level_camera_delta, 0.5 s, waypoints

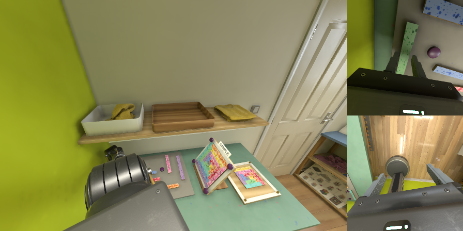R 492 396 -137, 0 100 0, 49 0 -87, 110. L -426 808 592, 1 100 0, 98 -1 20, 35. Base. Head 61 28. Camera 850, 0 47 88, 100 0 0

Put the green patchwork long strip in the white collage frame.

R500500500500500500500 L500515500500500500500 B500500500 E499500
